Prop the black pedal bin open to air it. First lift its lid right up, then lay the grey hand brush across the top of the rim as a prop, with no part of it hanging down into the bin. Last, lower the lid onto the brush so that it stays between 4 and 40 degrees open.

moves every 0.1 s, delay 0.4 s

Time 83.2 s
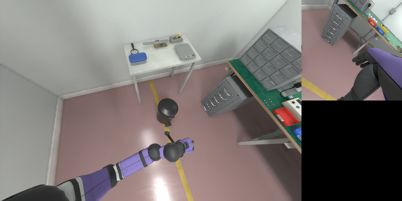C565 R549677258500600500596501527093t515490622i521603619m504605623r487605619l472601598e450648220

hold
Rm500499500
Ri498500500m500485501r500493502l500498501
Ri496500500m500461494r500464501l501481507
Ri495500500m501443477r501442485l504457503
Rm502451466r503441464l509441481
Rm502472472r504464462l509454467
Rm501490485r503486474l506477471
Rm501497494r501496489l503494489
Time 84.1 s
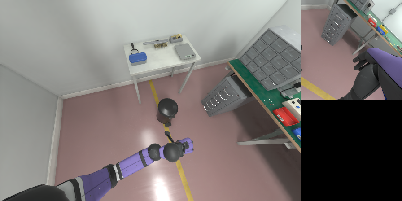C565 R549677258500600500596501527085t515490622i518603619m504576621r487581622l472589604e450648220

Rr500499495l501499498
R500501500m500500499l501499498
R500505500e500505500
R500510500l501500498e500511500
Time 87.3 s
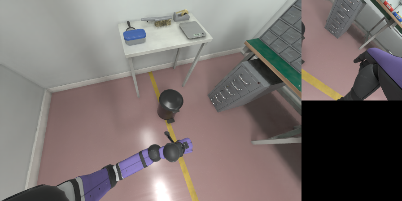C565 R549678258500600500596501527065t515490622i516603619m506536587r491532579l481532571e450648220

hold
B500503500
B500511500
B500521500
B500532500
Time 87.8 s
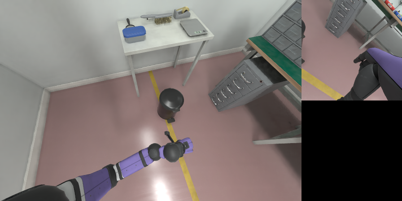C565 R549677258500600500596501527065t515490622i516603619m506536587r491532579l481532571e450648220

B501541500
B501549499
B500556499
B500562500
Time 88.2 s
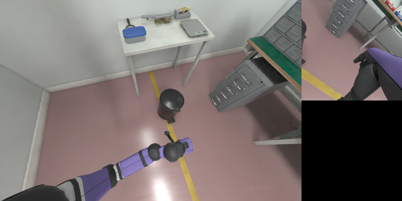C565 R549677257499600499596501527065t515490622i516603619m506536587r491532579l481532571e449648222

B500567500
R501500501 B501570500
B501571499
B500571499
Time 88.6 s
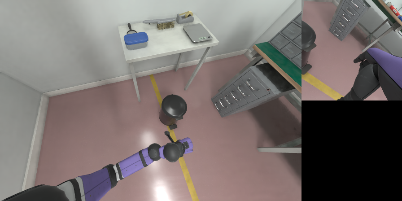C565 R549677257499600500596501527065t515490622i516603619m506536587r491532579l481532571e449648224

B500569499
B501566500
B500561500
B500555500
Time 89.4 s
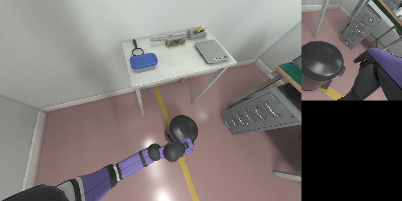C565 R550677258500600500596500527065t515490622i516603619m506536587r491532579l481532571e449648222

B500510500
hold
hold
hold
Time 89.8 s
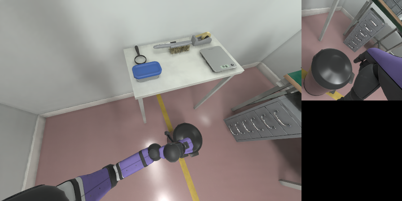C565 R549677258499600500596501527065t515490622i516603619m506536587r491532579l481532571e450648220

hold
hold
hold
R505508494500501497500t500502500i500499500
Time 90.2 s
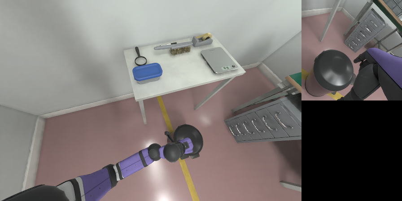C565 R549677257500600499596501527065t515490622i516603619m506536587r491532579l481532571e450648220

R511517488501502494500t500510500i499491503
R515528482502503490500t500506501i500495501m500500499r500499499
R519534479503503487500t500519502i500483503m500499496r500499496l501500497
R521539477503504485500t500504500i500498501m500499500r500500499l501500500
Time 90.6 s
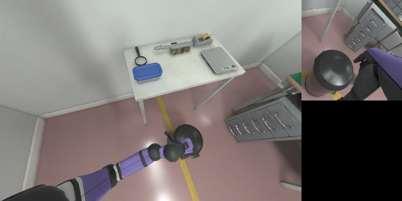C565 R550677257500600500596500527065t515490622i516603619m506536587r491532579l481532571e449648220

R523540476504504485500t500500499i500499500m500500501
R524541475504504484500t500497499i500498500r500500501
R524540474503505484500t501516500i501479502m500499497r500499497l501500498
R524541474503505484500t500500499i500503500m500500501r500499500l500500501
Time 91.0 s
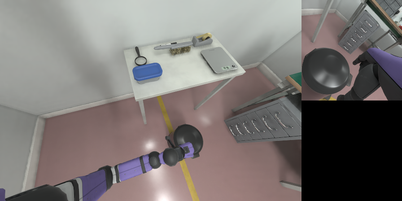C565 R556687251512599501596488524050t515500623i515594621m506536586r491531577l482532570e444648219

R524541475503504485500t500499499i500505499m500501501r500500501
R523539475503504485500t499492499i499511498m500501502
R521535477502504486500
R516528483502503489500l501501500
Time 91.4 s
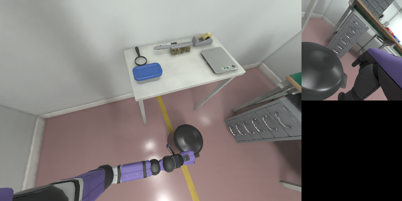C565 R566704241533594505593467517039t515506623i516585623m506536586r491531577l482532570e444648220

R511519489501502493500t500499500
R506509494
R501503498500501499500
hold
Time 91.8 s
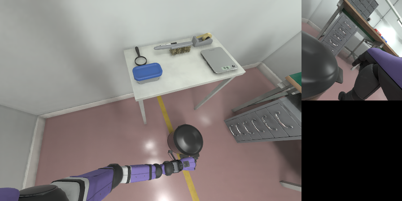C565 R576720231552585506585448510046t515503622i515592621m506536587r491531578l481532571e456648221

hold
hold
R507504507
R513509514
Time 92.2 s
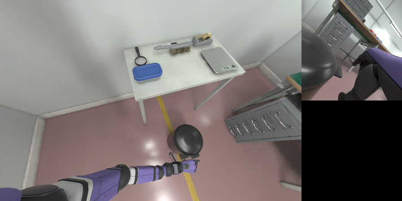C565 R579724228557582506581442508047t515502622i515593621m506536587r491531579l482532570e463648220

R521508517
R523506513
R520504507
R516502503
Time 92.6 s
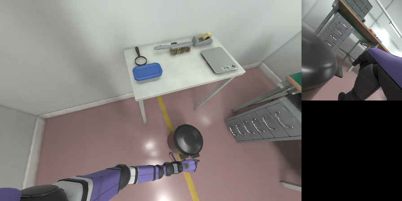C565 R580726230557582505581442508047t515502622i515593621m506536587r491531579l482532570e468647221

R509500501
hold
hold
hold
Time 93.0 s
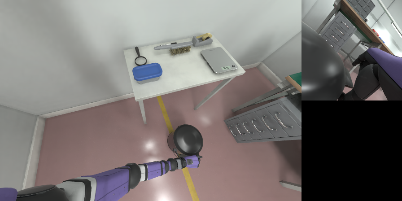C565 R589728234557582505581442508047t515502622i515593621m506536587r491531579l482532570e480644222

hold
R501500500
R501500500
hold
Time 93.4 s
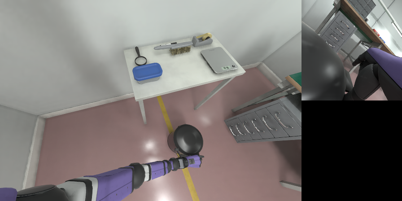C565 R590728234557582505581443508047t515502622i515593621m506536587r491531579l482532570e481643222

hold
hold
hold
R499491501498498498500
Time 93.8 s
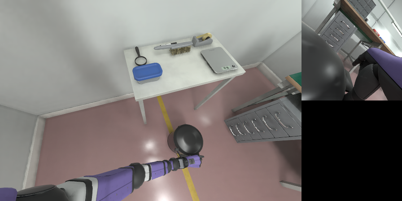C565 R591728234557582505581442508047t515502622i515593621m506536587r491531579l482532570e482643222

R498482502496497495500
R496474504493495492500
R497470507490493490500
R497467509489491489500
R495467511489491488500t501501500
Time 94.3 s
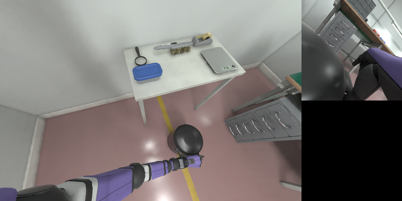C565 R591726235559581505580441510048t515502622i515593621m506536587r491531579l482532570e477645222

R495468512489490488500
R494469514489490489500
R494470514489489490500
R493471516488489490500
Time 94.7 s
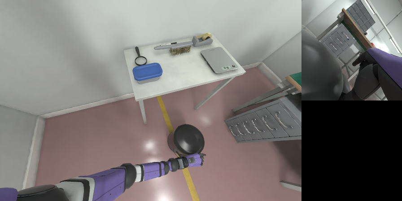C565 R589715237568574501571434525048t515501622i515593621m506536587r491531579l482532570e470647221

R493471518488488491500
R492472519489488492500
R492473520489487492500t499501500
R491474521489487493500
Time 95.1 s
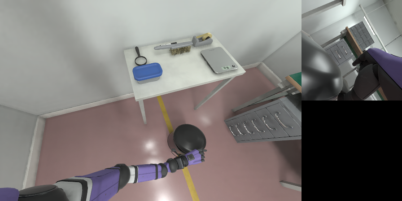C565 R587701242578562501555430545048t516502622i515593621m506536587r491531579l482532570e462648221

R491475523489487494500
R490476524489487494500t498502500
R490477525488486495500
R490478526488486496500
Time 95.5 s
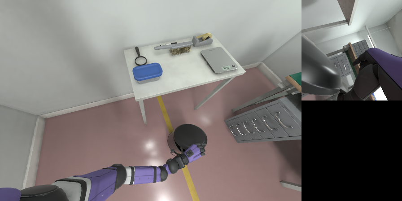C565 R584688251585552506535435567048t516502622i515593621m506536587r491531579l482532570e457648221

R490479528488486497500
R489481530488485498500
R488482531488485499500
R489483532488486500500
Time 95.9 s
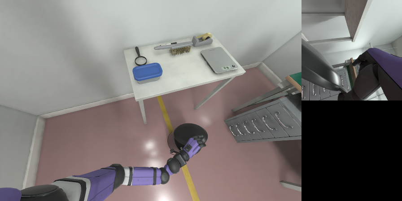C565 R579678262587547514516446582047t515502622i515593621m506536587r491531579l482532570e457648221

R488485534488486501500
R488487535488486502500
R488489536488486503500t500501500
R488490538488487504500
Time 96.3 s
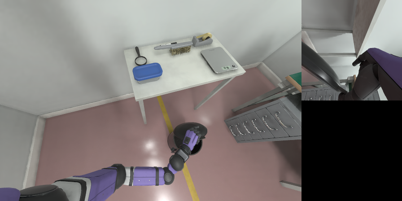C565 R575670274585548524496461592047t514502622i515593621m506536587r491531579l482532570e460648221

R488492538488488505500t501501500
R489494537489489506500
R491497532490491506500
R492499527492493505500
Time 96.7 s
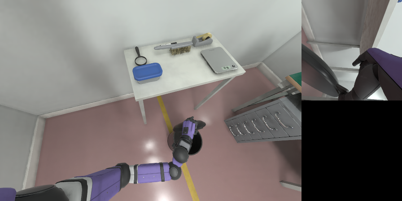C565 R569665289578555531479477595047t514502622i515593621m506536587r491531579l482532570e468647223

R493500520494495504500
R495500515495496504500t500499500
R498500508
R500500503
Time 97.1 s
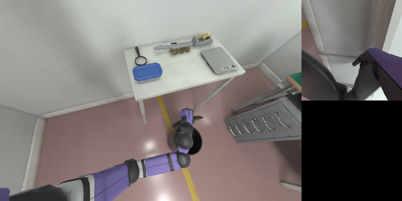C565 R565663303569565532466490594047t515503622i515593621m506536587r491531579l482532570e479644228

hold
hold
hold
hold
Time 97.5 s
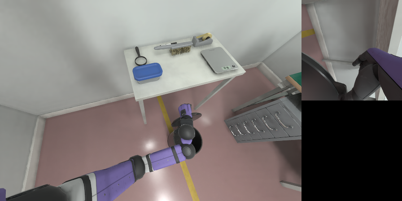C565 R563664309565570531462494592048t515502622i515593621m506536587r491531579l482532570e482643230

hold
hold
hold
hold
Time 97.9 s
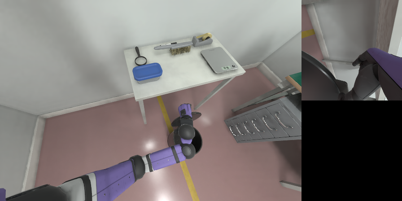C565 R563664309564570531462494592048t515502622i515593621m506536587r491531579l482532570e483643230

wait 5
R500488498t500507500i500489502
R502475498i500488502r500500499
R507464501500500499500t500511500i501479501m500499498r500499497l501500499
R512459505t499500500i500498500m500500499r500500499l500500501
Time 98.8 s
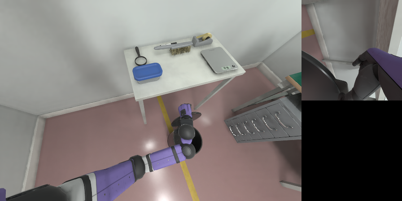C565 R563664309564570531462494592048t515502622i515593621m506536587r491531579l482532570e483643230

R518456513500501498500t499500500m500500501l500500501
R524456520501502497500t500499500m500500501
R525456526501502497500t501503500
R523457529502502497500t501504500i500495500
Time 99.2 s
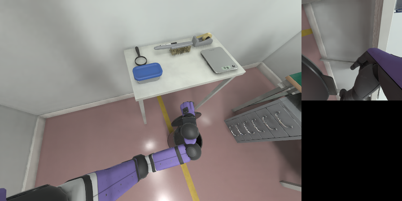C565 R565653309565569531462494593030t515511622i516575623m506536586r491531578l482532570e487641231

R520457532502502497500t501519498i501480499m500499497r500499497l501500498
R517460535503502497500t500502500i500501500m500501500r499500500l501500500
R513461540503501498500m500501501r500500501
R509464542503501498500r500500501
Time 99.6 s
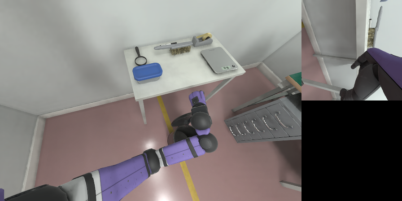C565 R574634317568566530465494593033t515511622i515582623m506536587r491531578l481532570e500633238

R506465545503501498500
R502469547503502498500
R499471549503502499500t500499500
R495474550503502499500
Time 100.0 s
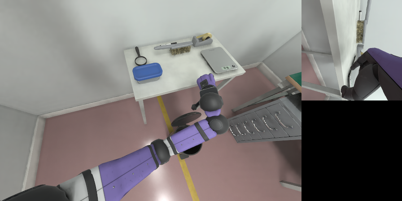C565 R582616335571563531467492594029t515514622i515581623m506537587r491531578l482532570e511621251

R491476551
R487479551501501500500
R483482552500502501500
R479486552499502501500
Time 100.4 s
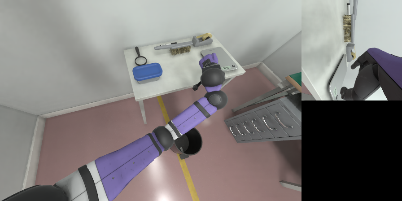C565 R582605353573561531469489594031t515513622i515582623m506537587r491531578l482532570e513614260

R473490550498502501500
R468492547497502501500
R464494544495501502500
R460496542495501502500
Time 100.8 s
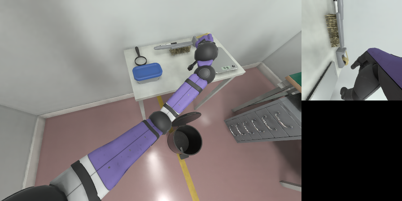C565 R576596377573562530471488595031t515513622i515582623m506537587r491531578l482532570e508603278

R458498537494501502500
R457501530494501502500
R465500521495500502500
R476501513496500501500
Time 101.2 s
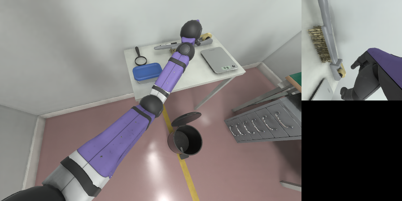C565 R562593396571566525473493596031t515513622i515582623m506537587r491531578l482532570e498594292

R488501506
hold
hold
hold
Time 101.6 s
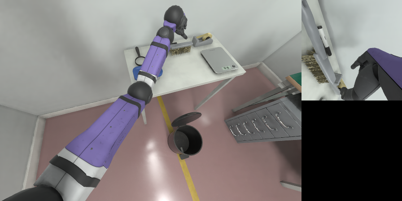C565 R547593405569569519473500596031t515513622i515582623m506537587r491531578l482532570e488587301

R502510504
R504522508
R505533509
R505537509
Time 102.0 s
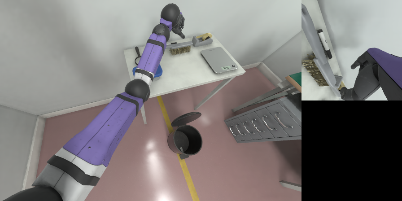C565 R546593406570569519474500596031t515513622i515582623m506537587r491531578l482532570e487587301

R503536506
R501530503
R500524501
R500520500
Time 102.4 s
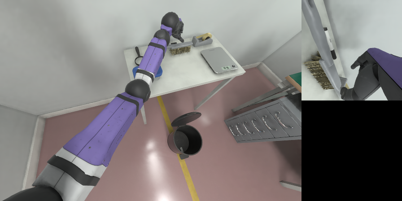C565 R548605409570569519474500596031t515513622i515582623m506537587r491531578l482532570e487587301

R500512500
hold
hold
hold
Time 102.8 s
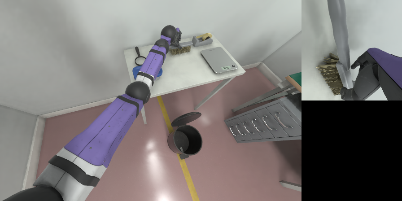C565 R548615410570569519474500596031t515513622i515582623m506537587r491531578l482532570e487589300

Rt500508500i500491500
Rt500512500i500488500
Ri500489500
Ri500499500
Rt500498499i501492499m500500499r500500499
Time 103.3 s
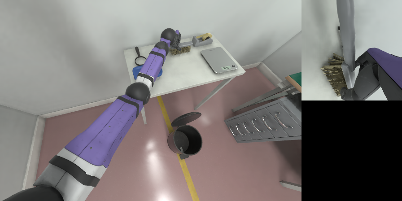C565 R548617410570569519474500596031t515513622i515581623m506537587r491531578l482532570e487590300

Rt502515495i504474494m500498496r500499496l501500498
Rt503531487i506460485l501499496
Rt504539482i506460482m500498496r500499496l502499496
Rt505542480i507458481m500498496r500499496l502500496
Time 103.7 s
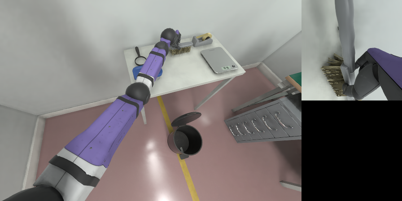C565 R548617410570569519473500596016t515523622i515572623m506537587r491531578l482532570e487590300

Ri507457480m500498496r500499496l502500496
Rm500499496r500499496l501499496
Rt505537482m500499496r500499496l500499496
Rt505535484i508457482m500499496r500499496l500500497
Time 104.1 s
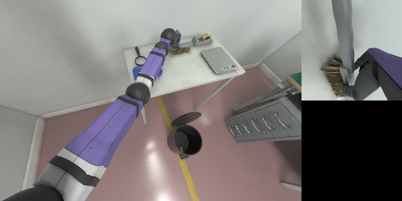C565 R548617410570569519474500596013t515522621i517566623m506534582r491530575l483531566e487590300

R500493500t504532486i507460484m500499496r500499496l500500497
R500482500t504531487i507462485m500499496r500499496
R500468499t503530488i506465487m500499496r500500496l500501498
R499457497t503530489i506467488m500500497
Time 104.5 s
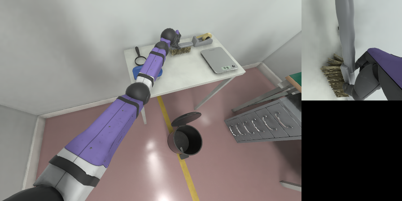C565 R548617410570569519473500596011t515524621i515568623m507533577r492529570l483530560e487590300

R496453493t502530489m500500497r500500497
R494452489m500501498r500501497l501500500
R493458489
R495468491t502532488
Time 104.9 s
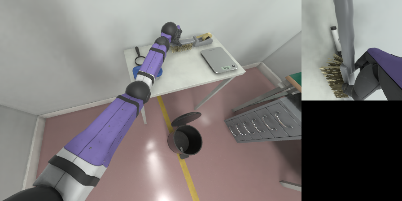C565 R548606409570569519473500596012t516522621i515566623m507532572r492528566l483531557e487588301

R497481494
hold
hold
hold
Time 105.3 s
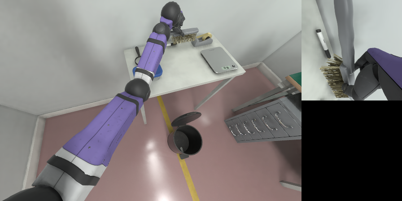C565 R546590405570569519473500596013t516522622i515566623m507533570r492529564l483531556e487586301

hold
R510502494499500499500
R522505486498499497500
R535510477496499495500
R541513471495498493500
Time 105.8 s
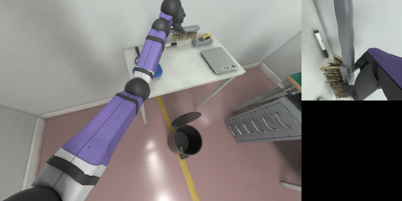C565 R545587404570569519473500596013t516522621i515566623m507533570r492529564l483531556e487586302

R543514467495498493500
R543516464495498493500
R542516462495498493500
R539516460494498493500
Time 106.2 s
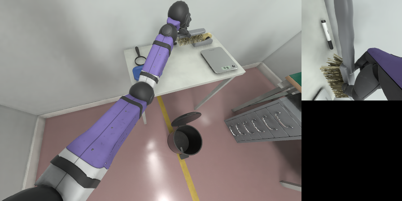C565 R555590397573566517472505596013t516522621i515566623m507533570r492529564l483531556e491588299

R537516459493498494500
R536516458493498494500
R535516456493498494500t501532488i506466488
R532517454493498494500
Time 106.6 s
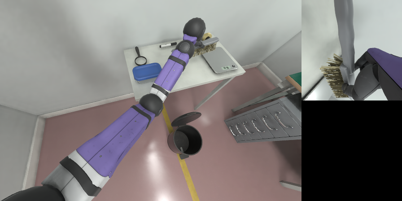C565 R575597380580559515470517594013t516522621i515566623m507533570r492529564l483531556e502597287

R529517453493499494500
R527517452492499494500t501529490i505468489
R525518451492498494500t502526491i505471490
R524519451492498494500t502524492i504473492
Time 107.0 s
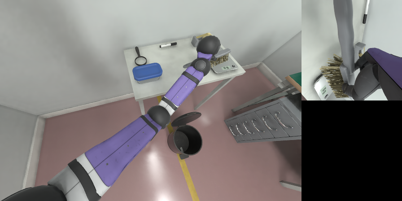C565 R589604361584553512469529591013t515522621i515566623m507533570r492529564l483531556e509603276

R522524451492498495500t502523493i504475493
R519527452491498495500t503527491i503473491
R516530453491497495500t505525492i499474491
R514534455491497496500
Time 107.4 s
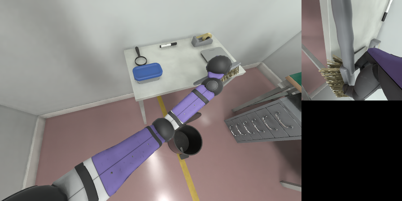C565 R600611340588546508470541586013t514521622i517566623m507533570r492529564l483531556e513610265

R511538457491497496500t506531489i502469489
R509541459491496496500t505537485i506464486
R506543461492496496500t504538483i507462484
R504544463492496497500t504537484
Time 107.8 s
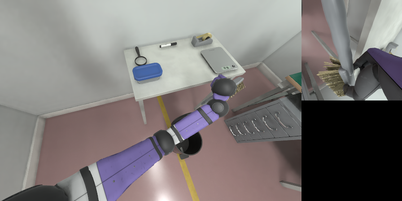C565 R607624321591541507470554579013t515521622i515566623m507533570r492529564l483531556e513618254

R501546465492495497500t504535486i506462485
R499547466492495496500t504533487i506463486
R497548466492496496500t504532488i506465487
R495548467491497496500t503529489i505469489
